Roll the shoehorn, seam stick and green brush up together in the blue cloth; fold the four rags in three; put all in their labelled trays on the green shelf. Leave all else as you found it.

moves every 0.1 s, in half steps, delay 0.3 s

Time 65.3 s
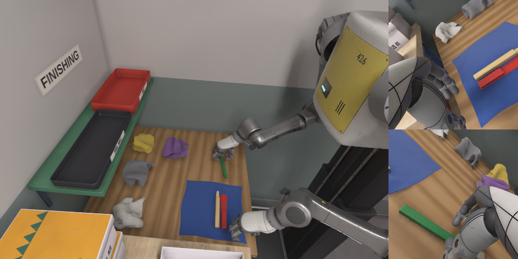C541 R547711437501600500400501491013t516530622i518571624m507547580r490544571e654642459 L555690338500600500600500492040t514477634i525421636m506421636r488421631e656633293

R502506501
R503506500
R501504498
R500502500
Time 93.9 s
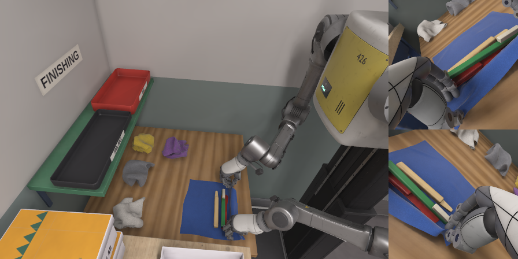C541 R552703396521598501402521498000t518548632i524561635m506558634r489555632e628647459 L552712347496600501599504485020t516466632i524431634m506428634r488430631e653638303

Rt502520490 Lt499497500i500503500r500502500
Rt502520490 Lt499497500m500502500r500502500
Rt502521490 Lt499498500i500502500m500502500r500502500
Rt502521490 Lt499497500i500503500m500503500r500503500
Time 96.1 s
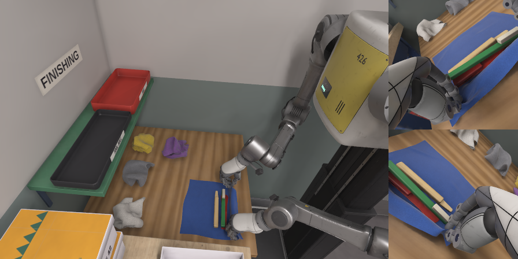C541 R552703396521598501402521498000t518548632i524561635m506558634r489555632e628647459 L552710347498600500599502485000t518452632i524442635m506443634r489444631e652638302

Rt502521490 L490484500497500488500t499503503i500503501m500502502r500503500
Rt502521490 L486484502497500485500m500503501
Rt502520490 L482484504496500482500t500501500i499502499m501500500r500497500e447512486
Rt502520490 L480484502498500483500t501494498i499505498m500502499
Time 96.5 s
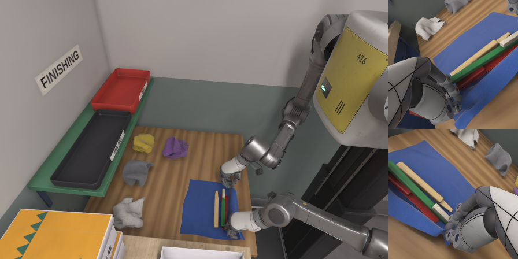C541 R552703396521598501402521498000t518548632i524561635m506558634r489555632e628647459 L551708347504600500599496485000t518454633i525442635m506444635r489447631e649638300

Rt502520490 L487488500499500489500t501490497i499507498m500503499
Rt502521490 Lt500495499i500504499m500502500
Rt502521490 Lt500496499
Rt502520490 L502498501t500498500i499502499m500500499
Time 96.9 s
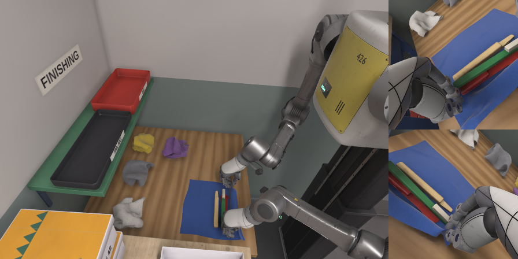C541 R552703396521598501402521498000t518548632i524561635m506558634r489555632e628647459 L548705347515599498598485486000t518455634i525444636m507445635r488445631e639641298

Rt502520490 Lt500497499
Rt502520490
Rt502521490
Rt502521490 L503498500t500496499i499504499m500501500
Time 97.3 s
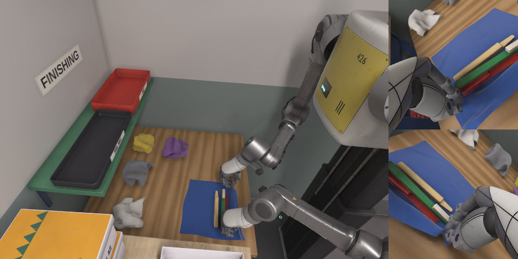C541 R552703396521598501402521498000t518548632i524561635m506558634r489555632e628647459 L548704347516599498598484486000t518455635i525444636m507445635r488444631e637641298

Rt502520490
Rt502520490
Rt502520490 Lt500497499i500503499
Rt502521490 Lt500498499
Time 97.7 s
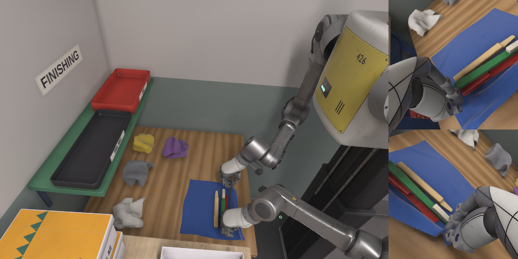C541 R552703396521598501402521498000t518548632i524561635m506558634r489555632e628647459 L547704347516599498598484486000t518455634i525444636m507445635r488444631e637641298

Rt502521490
Rt502520490 Lt500497499
Rt502520490 Lt500496499i499503499
Rt502520490
Rt502521490
Rt502521490
Rt502520490
Rt502520490 Li499503499
Rt502520490
Rt502521490
Rt502521490
Rt502520490
Rt502520490
Rt502520490
Rt502521490
Rt502521490
Rt502520490
Rt502520490
Rt502520490
Rt502521490
Rt502521490
Rt502520490
Rt502520490
Rt502520490
Rt502521490
Rt502521490
Rt502520490
Rt502520490
Rt502520490
Rt502521490
Rt502521490
Rt502520490
Rt502520490
Rt502520490
Rt502521490
Rt502521490
Rt502520490
Rt502520490
Rt502520490
Rt502520490
Rt502521490
Rt502520490
Rt502520490
Rt502520490
Rt502520490
Rt502520490
Rt502520490
Rt502520490
Rt502521490
Rt502521490
Rt502520490
Rt502520490
Rt502520490
Rt502521490
Rt502521490
Rt502520490
Rt502520490
Rt502520490 L506500499500500503500t500499499i500500499m500498500r500498500
Rt502521490 L511502499501500506500t498508500i501490501m500489501r500490501
Rt502521490 L516502500503500510500t497517500i502483500m500482500r500482501
Rt502520490 L517502498501500511500t497519500i500479500r500486500
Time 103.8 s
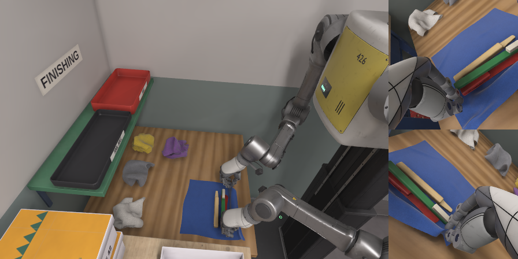C541 R552703396521598501402521498000t518548632i524561635m506558634r489555632e628647459 L548704347516599498598484486000t518455635i525444636m507445635r488444631e637641298

Rt502520490 L517504498501500511500i499488499m500488500r500490499
Rt502520490 L514506498501500511500r500494499
Rt502521490 L513506500501500511500
Rt502521490 L511506499501500511500
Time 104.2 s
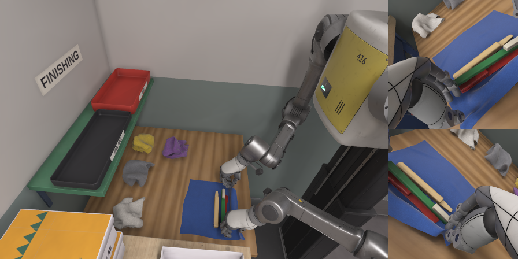C541 R552703396521598501402521498000t518548632i524561635m506558634r489555632e628647459 L550705347510600499598490486029t515472634i526425636m507428635r488428632e643640298

Rt502520490 L511508499503500510500
Rt502520490 L510508500503500510500
Rt502520490 L507508501501500511500
Rt502521490 L504508501501500511500
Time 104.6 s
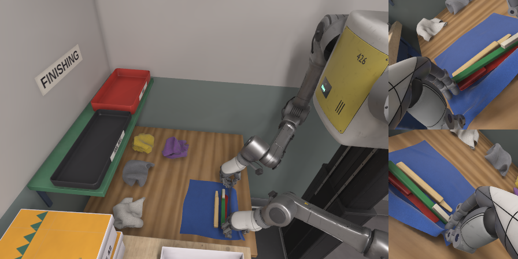C541 R552703396521598501402521498000t518548632i524561635m506558634r489555632e628647459 L552707346502600500599498485036t514475634i525423635m507423636r488423631e649638299

Rt502521490 L506508499501500508500
Rt502520490 L503510500
Rt502520490 L502510501
Rt502520490 L502512501
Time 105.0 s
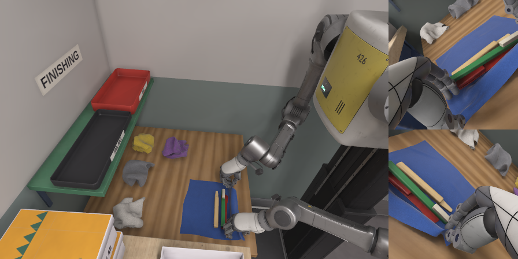C541 R552703396521598501402521498000t518548632i524561635m506558634r489555632e628647459 L553708346496600501599505485036t514475634i525423635m507423636r488423631e653637301

Rt502521490 L502512501
Rt502521490 L502512501
Rt502520490 L502510501
Rt502520490 L503510500
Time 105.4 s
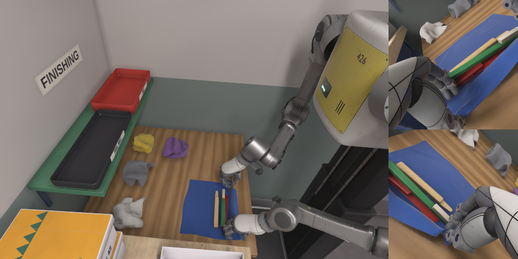C541 R552703396521598501402521498000t518548632i524561635m506558634r489555632e628647459 L553711346494600501599506485036t514475634i525423635m507423636r488423631e654637303

Rt502520490
Rt502521490
Rt502521490 Li500501500m500501500
Rt502520490 Lt500497501i500504500m500504500r500503500
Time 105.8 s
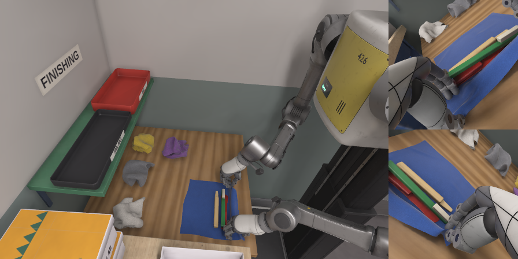C541 R552703396521598501402521498000t518548632i524561635m506558634r489555632e628647459 L553712346494600501599506485035t514475634i525423635m507423636r488423631e654637303

Rt502520490 Lt500498500i500502499m500502499r500506500
Rt502520490 Lt501490499i499505499m500503499r500507500
Rt502521490 Lt502482496i499509498m499505498r500505500
Rt502521490 Lt502478494i499511497m499506498
Rt502520490 Lt502480495m500505499r500502500
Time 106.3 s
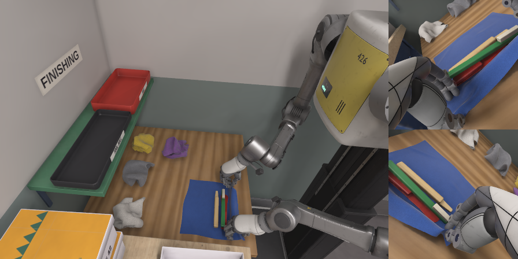C541 R552703396521598501402521498000t518548632i524561635m506558634r489555632e628647459 L553712346495600501599505485032t515474634i525426635m507426635r488427631e654637303

Rt502520490 Lt498512503i501493502m500497501r500496500
Rt502520490 Li501490504m501495503
Rt502521490 Li501490503m500493503
Rt502521490 Lt498511503m500497501r501500500
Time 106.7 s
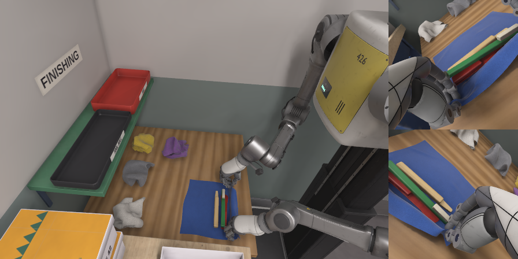C541 R552703396521598501402521498000t518548632i524561635m506558634r489555632e628647459 L553713346494600501599506485003t518454629i524437632m506432633r488431631e654637303

Rt502520490 Lt499505502i500503500m500503500r500504500
Rt502520490 Lt499501501i500504499m500502499r500506500
Rt502520490 Lt500493499i499508498m500504499
Rt502521490 Lt501485495i499511497m500505498r500503500
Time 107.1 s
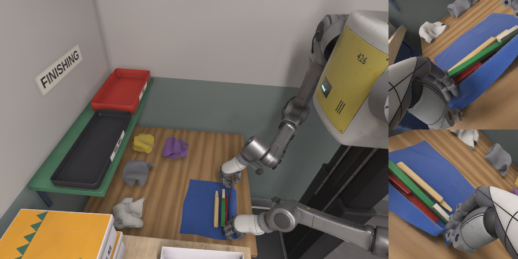C541 R552703396521598500402521498000t518548632i524561635m506558634r489555632e628647459 L553712347494600501599507485021t516464632i525427636m506426635r489427631e654637303

Rt502521490 Lt501485495
Rt502520490 Lt500489496i500506498m500504499r500502500
Rt502520490 Lt499497499i500502499r500502500
Rt502520490 Lt499500501i500501501m500501501r500502500
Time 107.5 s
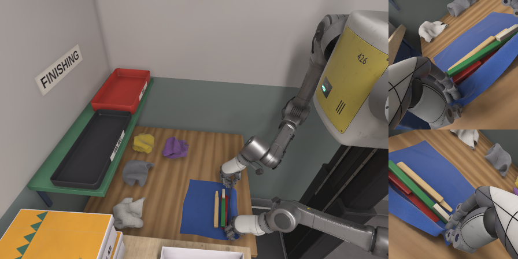C541 R552703396521598501402521498000t518548632i524561635m506558634r489555632e628647459 L553712346494600501599506485008t517458631i524436634m506431634r489433631e654637303

Rt502521490 Lt498503502i500499501m500499501r500502500
Rt502521490 Lt498505502i500498501r500502500
Rt502520490 Lt498505502m500499501r500503500
Rt502520490 Lt498506502i500497501r500502500
Rt502520490 Lt498507502
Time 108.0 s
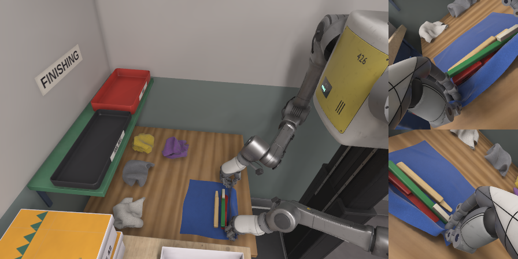C541 R552703396521598501402521498000t518548632i524561635m506558634r489555632e628647459 L553712346494600501599507485002t518455631i524438634m506434634r489436631e654637303

Rt502521490
Rt502521490 Li501498501
Rt502520490
Rt502520490 Lt499500500i500502500m500501500
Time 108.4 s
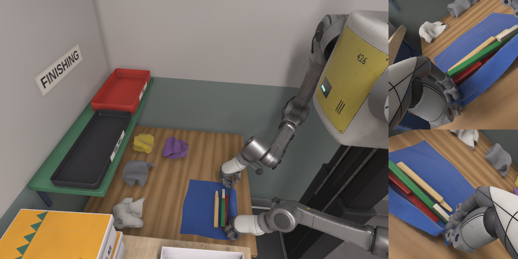C541 R552703396521598501402521498000t518548632i524561635m506558634r489555632e628647459 L553712346494600501599507485005t518457632i524436634m506434634r489438631e654637303

Rt502520490 Lt500492497i499506498m500503499
Rt502521490 Lt501487495i499508497m500504498
Rt502521490 Lt500488496i499507498
Rt502520490 Lt500490496
Rt502520490 Lt500490496m500502500r500501500
Rt502520490 Lt500489496i499507498
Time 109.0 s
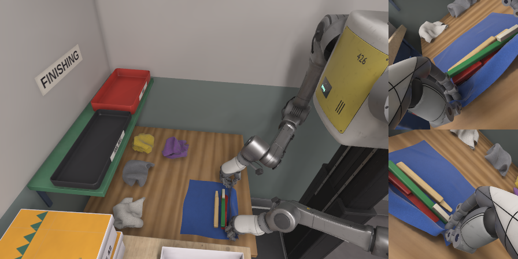C541 R552703396521598501402521498000t518548632i524561635m506558634r489555632e628647459 L553712346494600501599507485000t518453631i524439633m506437633r489438631e654637304

Rt502521490 Lt500489496m500502500r500501500
Rt502521490 Lt500488496i499508498m500502500r500501500
Rt502520490 Lt500488495i499508497m500503499r500502500
Rt502520490 Lt501487495i499509497
Rt502520490 Lt501487495
Rt502521490 Lt501487495
Rt502521490 L500500500500500497500t501487495
Rt502520490 L499494502499500494500t501487495
Rt502520490 L496490502498500493500t501487495
Rt502520490 L496486502t501487494m500503499r500501500
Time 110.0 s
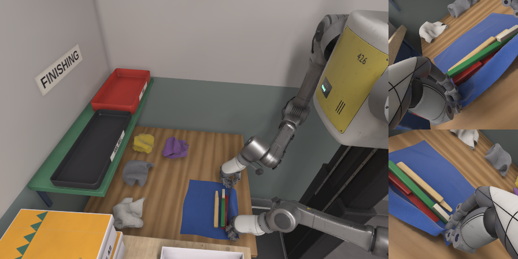C541 R552703396521598501402521498000t518548632i524561635m506558634r489555632e628647459 L553712346493600501599507485000t518453632i524439634m507439633r489441631e654637303

Rt502521490 L496486502499500494500t501487494i499510496
Rt502521490 L494484501499500494500t501487494
Rt502520490 L492484501497500490500t501487494
Rt502520490 L489484501497500485500t501487494e458508479
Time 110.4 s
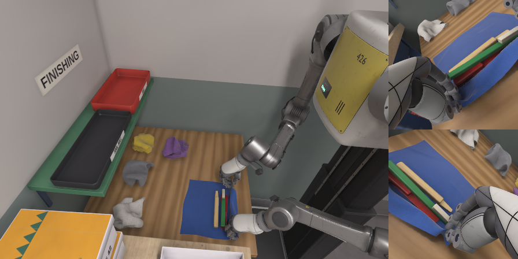C541 R552703396521598501402521498000t518548632i524561635m506558634r489555632e628647459 L552711347497600501599503485000t518453632i524439635m507439633r489441631e652638302

Rt502520490 L486484502498500480500t501487494
Rt502521490 L480482502498500480500t501487495
Rt502521490 L478482503498500480500t501487495
Rt502520490 L479480504496502482500t501487495
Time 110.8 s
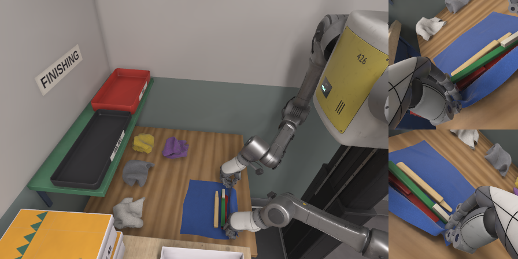C541 R552703396521598501402521498000t518548632i524561635m506558634r489555632e628647459 L551708347504600499599496486000t518453632i525439635m507439634r489442631e647639299

Rt502520490 L485486503497502488500t501487494m499503499
Rt502520490 L494492501t501487494
Rt502521490 Lt501487494
Rt502521490 Lt501487494m500503499
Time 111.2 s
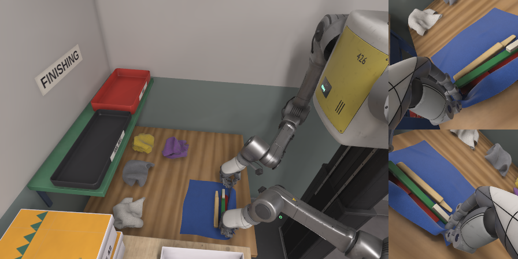C541 R552703396521598501402521498000t518548632i524561635m506558634r489555632e628647459 L547705347516599498598484486000t518453632i525439635m507439634r489442631e636641297

Rt502520490 Lt501487494
Rt502520490 Lt501487495
R496498502500500497500t502519491i499484494m500495498 L496498502498500496500t501487495
R483496502500500487500t501517492i499485494e465502496 L485494503497500488500t501487495
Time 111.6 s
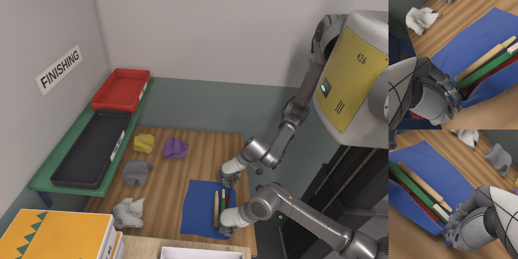C541 R552703396521598501402521498000t518548632i524561635m506558634r489555632e628647459 L546703347520598497597480485000t518453632i525439635m506440634r489442631e634642297

R470494502500500480500t501517493i498486495e435500502 L475492503498500480500t501487495
R465494503500500477500t501516493e421498506 L468492502497500478500t501487494i498511496
R466496504502500478500t501516493e425494505 L469494504497500478500t501487494m500503499
R469496504500500477500t501516493r500499500e425492505 L472496503496500479500t501487494
